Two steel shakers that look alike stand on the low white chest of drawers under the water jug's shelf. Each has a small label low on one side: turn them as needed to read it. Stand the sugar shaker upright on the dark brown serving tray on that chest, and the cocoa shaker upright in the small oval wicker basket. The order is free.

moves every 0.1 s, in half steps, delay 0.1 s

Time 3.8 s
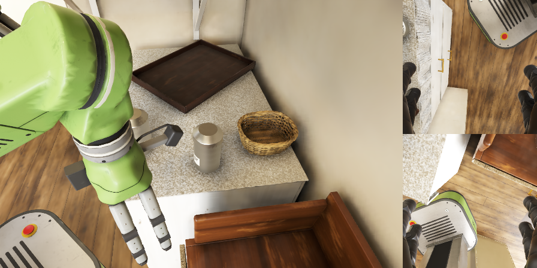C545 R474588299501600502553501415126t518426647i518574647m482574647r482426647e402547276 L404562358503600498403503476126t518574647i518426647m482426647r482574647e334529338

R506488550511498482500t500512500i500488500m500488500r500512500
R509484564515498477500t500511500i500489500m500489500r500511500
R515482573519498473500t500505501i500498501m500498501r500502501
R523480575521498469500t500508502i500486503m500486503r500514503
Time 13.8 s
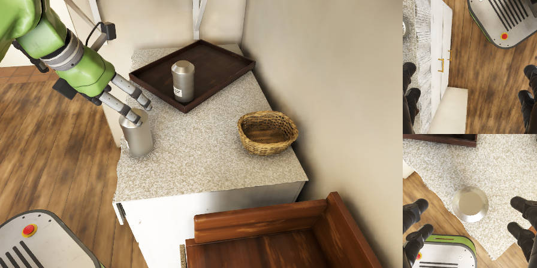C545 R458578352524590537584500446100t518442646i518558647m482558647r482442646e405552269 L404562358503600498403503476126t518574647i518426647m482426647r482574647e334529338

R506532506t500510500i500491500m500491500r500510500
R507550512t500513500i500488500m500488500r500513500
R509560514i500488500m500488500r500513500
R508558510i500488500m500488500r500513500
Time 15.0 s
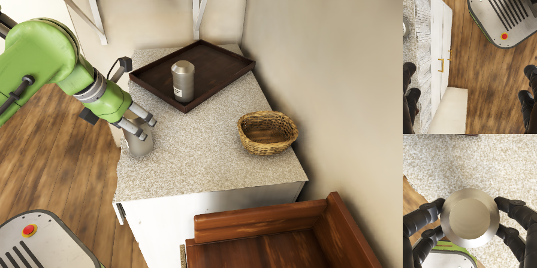C545 R461596356524589538584500446054t519464646i518534646m482533646r482466646e405555269 L404562358503600498403503476126t518574647i518426647m482426647r482574647e334529338

R500498500t500522494i500462487m500463487r500537487
R500490500500502500500t500523494i500465488r500538487
R500476500500504500500m500466488
R500450502500510500500
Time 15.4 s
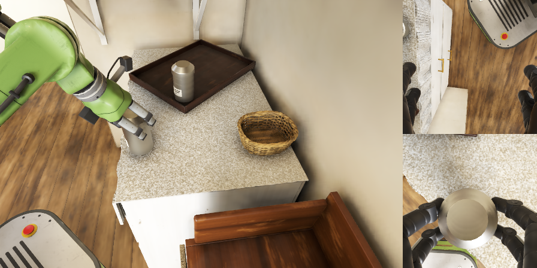C545 R461594356524590537583500445052t519464646i518532646m482531646r482466646e405555269 L404562358503600498403503476126t518574647i518426647m482426647r482574647e334529338

R504432502500514500500
R532430503500518500500
R562442505500520502500
R588466508500520502500
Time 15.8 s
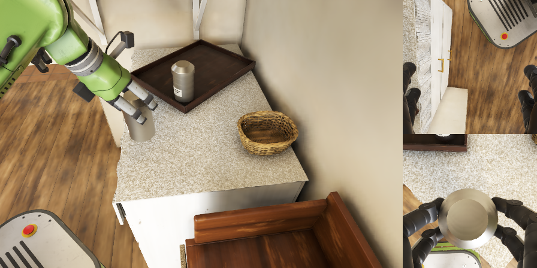C545 R468581356528590534576501435052t519465646i518532646m482531646r482466646e409553276 L403562358503600498403503476126t518574647i518426647m482426647r482574647e334529338

R600488509498520500500
R604498509498520500500
R602498507500522500500
R602498507500522500500
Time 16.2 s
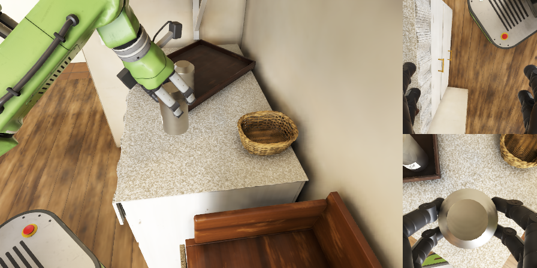C545 R490580358532590529565501424051t519465646i518532646m482531646r482466646e421552289 L404562358503600498403503476126t518574647i518426647m482426647r482574647e334529338

R604498507498520498500
R604498509498520498500
R604498509500522498500
R602500509500522500500
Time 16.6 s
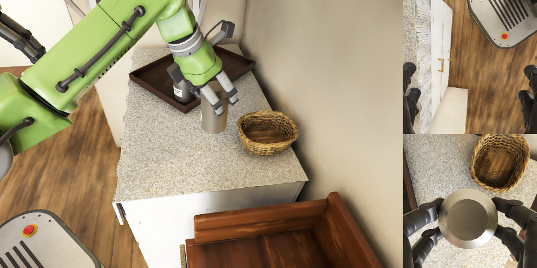C545 R513580360535591522553500415051t519465646i518532646m482531646r482466646e435548299 L404562358503600498403503476126t518574647i518426647m482426647r482574647e334529338

R602498509500520500500
R598496509500520498500
R590498506500518498500
R572498505500514498500
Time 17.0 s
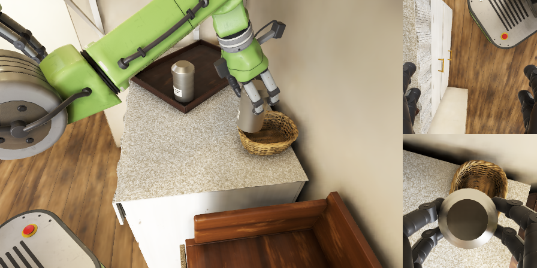C545 R534581362537591516540500408051t519465646i518532646m482531646r482466646e450540307 L404562358503600498403503476126t518574647i518426647m482426647r482574647e334529338

R550496504500510498500
R524496501
R506496500
hold
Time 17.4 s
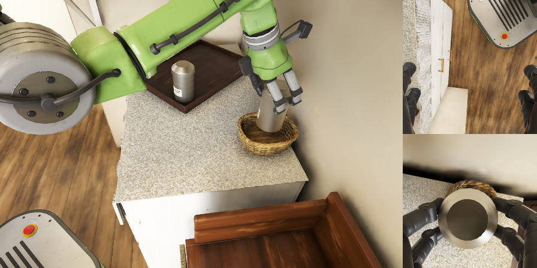C545 R541581362538591515536500407051t519465646i518532646m482531646r482466646e455537309 L404562358503600498403503476126t518574647i518426647m482426647r482574647e334529338

hold
hold
hold
R498496502
hold
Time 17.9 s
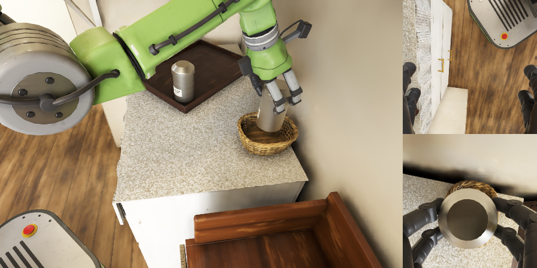C545 R541581362538591515536500407051t519465646i518532646m482531646r482466646e454537309 L404562358503600498403503476126t518574647i518426647m482426647r482574647e334529338

hold
hold
R498510498
R498526498
R498538498502500498500
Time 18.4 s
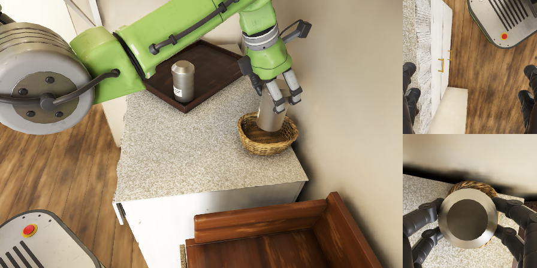C545 R541584362538591515536500407051t519465646i518532646m482531646r482466646e454537309 L404562358503600498403503476126t518574647i518426647m482426647r482574647e334529338

R496540498
R496538496
R496528498
R498522498
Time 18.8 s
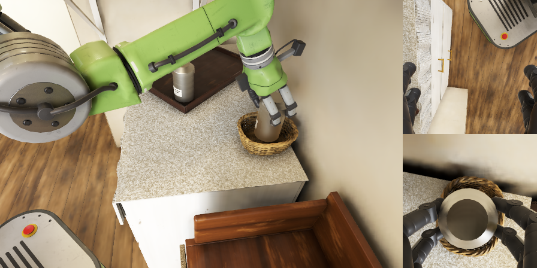C545 R541591362539591515536500407051t519465646i518532646m482531646r482466646e453539308 L404562358503600498403503476126t518574647i518426647m482426647r482574647e334529338

R498516500i501466489m501466488r501538487
R498512500i501466489m501466488r501538487
R496508500i501466489m501466488r501538487
Ri501466488m501466487r501538486
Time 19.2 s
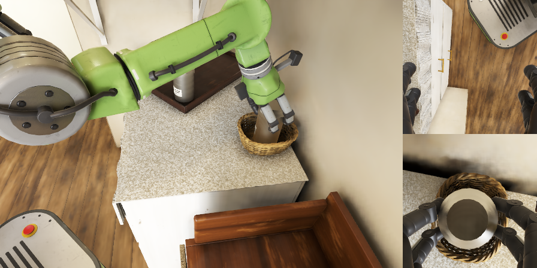C545 R541595362539591516536501407051t519465646i518532646m482531646r482466646e453540308 L404562358503600498403503476126t518574647i518426647m482426647r482574647e334529338

R496502498t499522494i501466488m501466488r501538487
Ri501466488m501466488r501538487
Ri502466489m501466488r501538487
Rt499517496i501473493m501474492r501529492
Rt500506499i500491498m500491498r500510498
R498500498t500499500i500501500m500501500r500499500
Rt500499500i500501500m500501500r500499500
Rt500498500i500501500m500501500r500499500
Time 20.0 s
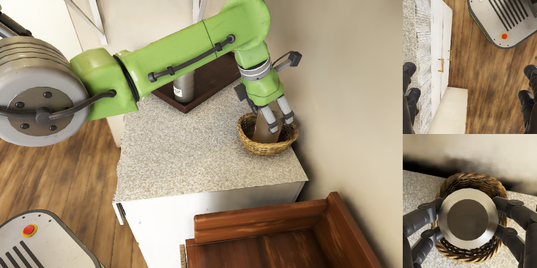C545 R541595362539591516536501407056t519462646i518535646m482533646r482463646e453540308 L404562358503600498403503476126t518574647i518426647m482426647r482574647e334529338

Rt500498500i500502500m500502500r500499500
Rt500495500i500507500m500507500r500495500
Rt500488500i500514500m500515500r500488500
R496496500t500485500i500517500m500518500r500483500
R482486493t499485500i500517500m500518500r500484500
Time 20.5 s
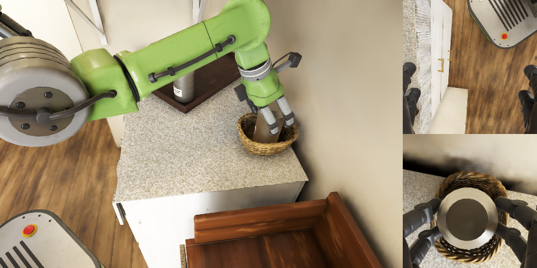C545 R541596362539591516536501407073t519454646i518543647m482542646r482456646e453540308 L404562358503600498403503476126t518574647i518426647m482426647r482574647e334529338

R467476486t499492500i500511500
R447462479m500506500r500495500
R429452473
R419446468
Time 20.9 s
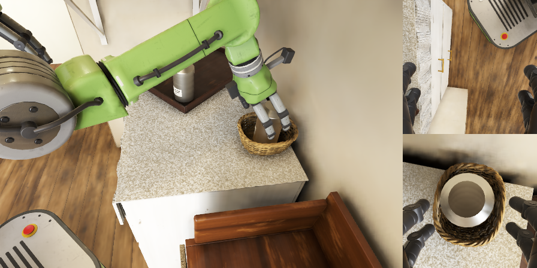C545 R533590359539590516536501407097t518444646i518557647m482556646r482444646e444545303 L404562358503600498403503476126t518574647i518426647m482426647r482574647e334529338

R415446468
R415448468500502502500
R421452468
R437462475
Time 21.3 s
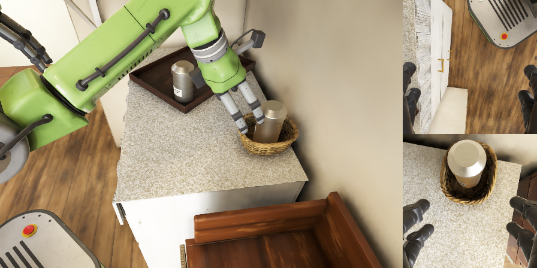C545 R513577351540590516535501406097t518444646i518557647m482557646r482443646e432549295 L404562358503600498403503476126t518574647i518426647m482426647r482574647e334529338

R455474484e479508487
R476486491
R492494498
hold
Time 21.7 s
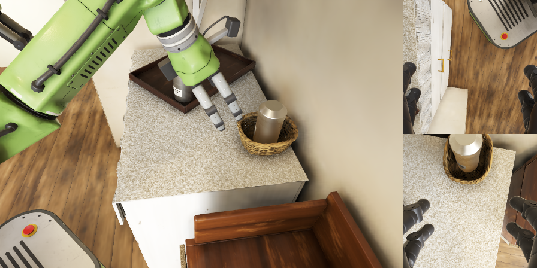C545 R507574349539591516535501406097t518444646i518557647m482557646r482443646e429550294 L404562358503600498403503476126t518574647i518426647m482426647r482574647e334529338

hold
hold
hold
hold
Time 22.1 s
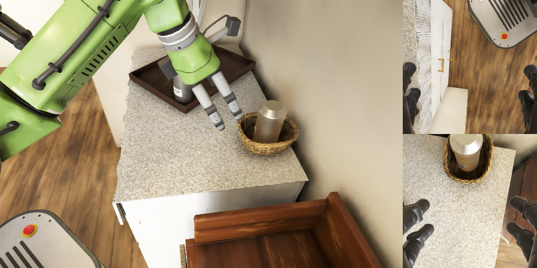C545 R507574349539591516535501406097t518444646i518557647m482557646r482443646e429550294 L404562358503600498403503476126t518574647i518426647m482426647r482574647e334529338

hold
hold
hold
hold
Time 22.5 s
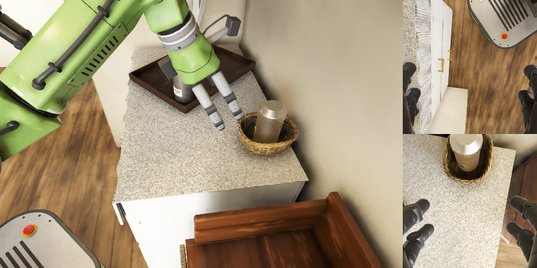C545 R507574349539591516535501406097t518444646i518557647m482557646r482443646e429550294 L404562358503600498403503476126t518574647i518426647m482426647r482574647e334529338

hold
hold
hold
hold
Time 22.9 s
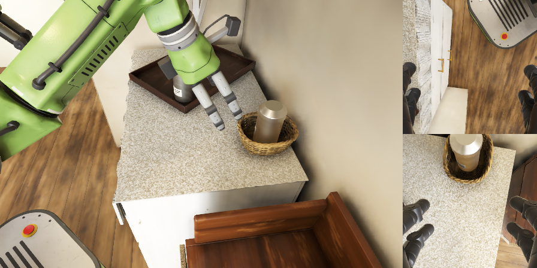C545 R507574349539591516535501406097t518444646i518557647m482557646r482443646e429550294 L404562358503600498403503476126t518574647i518426647m482426647r482574647e334529338

done
